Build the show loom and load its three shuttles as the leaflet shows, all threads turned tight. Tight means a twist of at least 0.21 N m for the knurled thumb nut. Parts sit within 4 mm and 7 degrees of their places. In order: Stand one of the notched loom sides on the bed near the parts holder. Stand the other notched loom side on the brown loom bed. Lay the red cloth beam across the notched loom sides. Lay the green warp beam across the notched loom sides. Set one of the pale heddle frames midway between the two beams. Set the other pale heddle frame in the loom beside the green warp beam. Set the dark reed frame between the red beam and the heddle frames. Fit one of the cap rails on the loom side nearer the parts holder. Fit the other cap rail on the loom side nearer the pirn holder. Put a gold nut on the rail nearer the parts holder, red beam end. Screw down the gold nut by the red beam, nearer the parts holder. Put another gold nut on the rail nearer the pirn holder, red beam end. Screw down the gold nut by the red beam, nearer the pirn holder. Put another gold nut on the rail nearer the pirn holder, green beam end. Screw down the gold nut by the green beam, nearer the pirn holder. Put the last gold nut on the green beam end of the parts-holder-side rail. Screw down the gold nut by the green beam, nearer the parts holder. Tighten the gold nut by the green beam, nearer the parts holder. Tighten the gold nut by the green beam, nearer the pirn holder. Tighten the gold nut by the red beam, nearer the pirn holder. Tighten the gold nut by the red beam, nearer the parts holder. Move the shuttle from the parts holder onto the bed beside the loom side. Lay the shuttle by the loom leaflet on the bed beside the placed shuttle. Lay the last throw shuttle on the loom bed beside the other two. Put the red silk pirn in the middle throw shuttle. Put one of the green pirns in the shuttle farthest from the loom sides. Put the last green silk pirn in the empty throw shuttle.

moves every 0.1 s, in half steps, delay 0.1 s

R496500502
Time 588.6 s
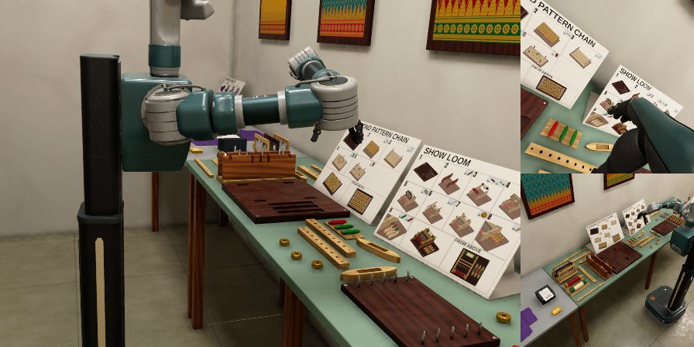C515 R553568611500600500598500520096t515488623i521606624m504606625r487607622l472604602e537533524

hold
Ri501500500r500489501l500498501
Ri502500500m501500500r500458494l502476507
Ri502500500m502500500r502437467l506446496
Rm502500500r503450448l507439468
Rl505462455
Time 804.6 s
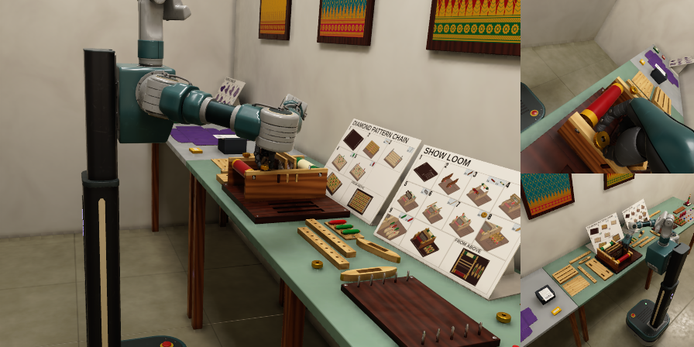C515 R508603672500600500444500583003t503535624i528561625m507544569r490541563l478540556e511557574

Rt512507498i493492497
Rt512508497i493492497
Rt511510497i493491497
Rt510511497
Rt509513496
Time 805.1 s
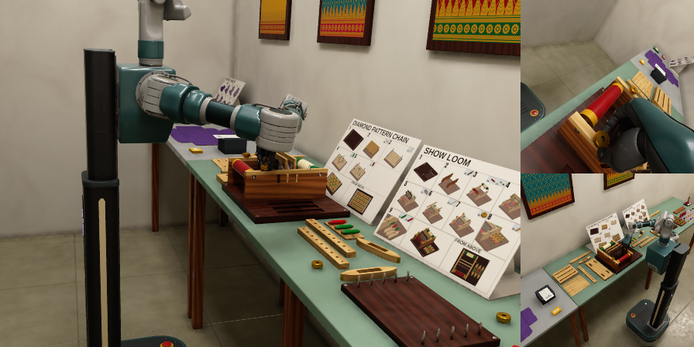C515 R508603672500600500444500583011t513529625i517565625m507544569r490541563l478540556e511557574

Rt504499499i499502500
Rt503496499i499505500
Rt500496500i499505500
Rt495498500i505503500
Rt487502500i511499500
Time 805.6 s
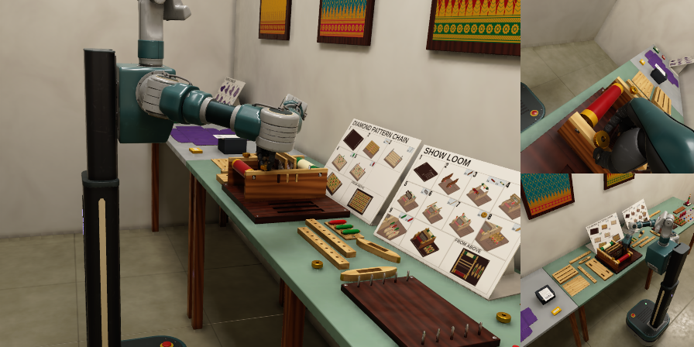C515 R508603672500600500444500583017t517525624i515569625m507544569r490541563l478540556e511557574

Rt484506500i516495500
Rt487509500i512493500
Rt496509500i505492499
Rt504511499i497490498
Rt509512498i493488497
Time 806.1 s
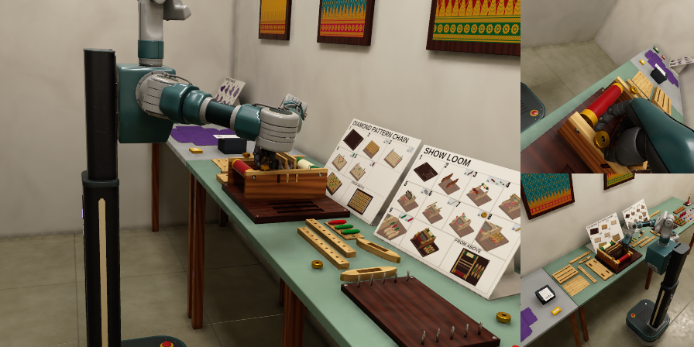C515 R508603672500600500444500583004t500534625i532562625m507544569r490541563l478540556e511557574

Rt510507500i494491498
Rt509505500
Rt510505499i494492497
Rt510506498i493492497
Rt512507497i493492496
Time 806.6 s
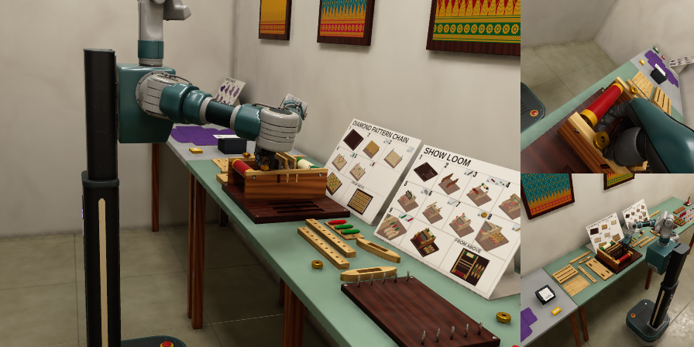C515 R508603672500600500444500583004t504534625i527562626m507544569r490541563l478540556e511557574

Rt512508497i493492496
Rt512509497i494491497
Rt511511497i495490497
hold
Rt505499500i498501500
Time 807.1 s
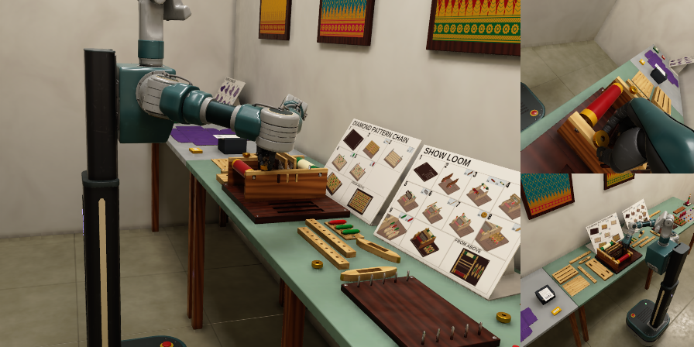C515 R508603672500600500444500583010t513530625i516565625m507544569r490541563l478540556e511557574

Rt504496500i499504500
Rt503495500i499505500
Rt498497500i502504500
Rt490500500i509501500
Rt484505500i514496500
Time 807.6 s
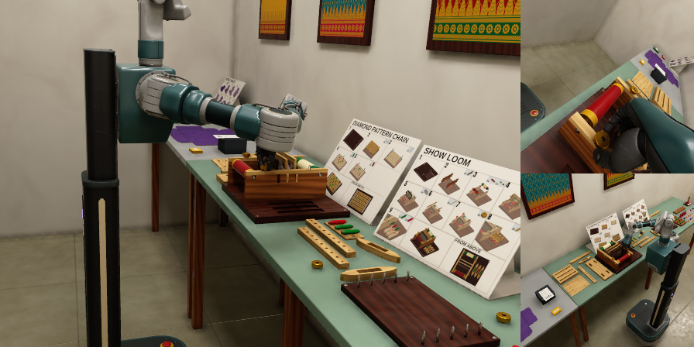C515 R508603672500600500444500583018t515525625i516570625m507544569r490541563l478540556e511557574

Rt484508500i514493500
Rt492509499i508492499
Rt502510499i500490499
Rt508512499i494488498
Rt509510498i493488497
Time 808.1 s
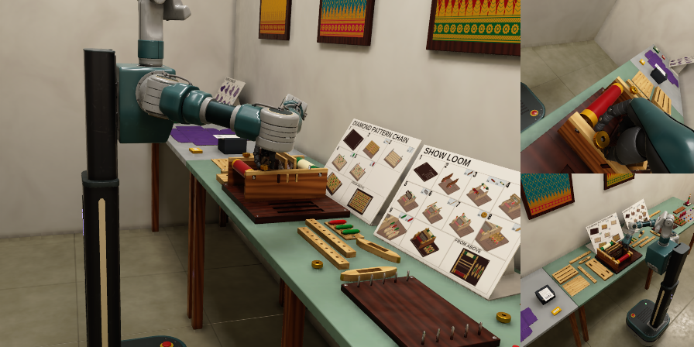C515 R508603672500600500444500583002t501536624i531561625m507544569r490541563l478540556e511557574

R498500501t509506499i494491497
Rt510505499i495492497
Rt511505499i494492497
Rt511506498i493492496
Rt511507497i492492496
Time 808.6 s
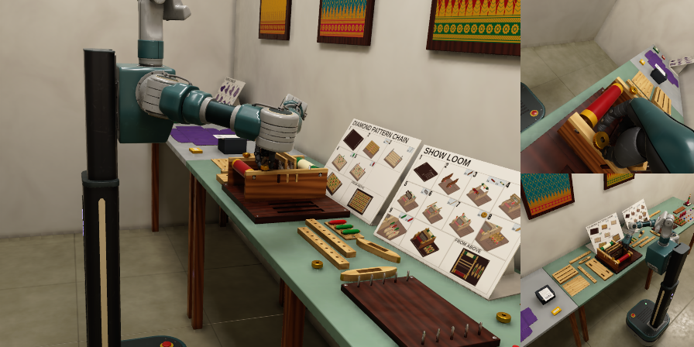C515 R508603672500600500444500583005t505533624i527562626m507544569r490541563l478540556e511557574

Rt512509497i493491496
Rt511510497i494490497
Rt509511497
Rt508512496
Rt503498500i498503500
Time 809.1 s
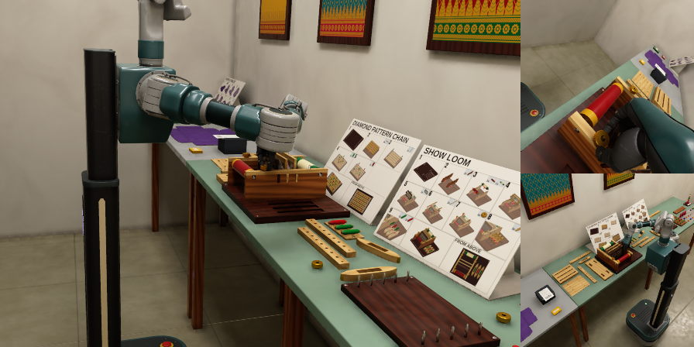C515 R508603672500600500444500583011t515529625i516565625m507544569r490541563l478540556e511557574

Rt503495500i499505500
Rt500496500i500505500
Rt493498500i506502500
Rt486503500i513498500
Rt483507500i515494500
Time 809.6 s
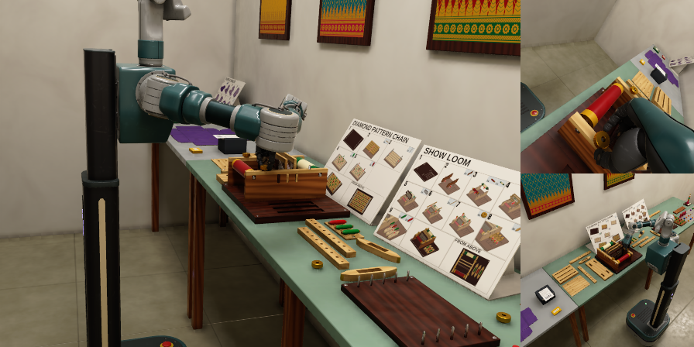C515 R508603672500600500444500583017t513525625i519570625m507544569r490541563l478540556e511557574

Rt489508500i511492500
Rt498509499i503491499
Rt506511499i496489498
Rt509512498i493489497
Rt509506500i494492498
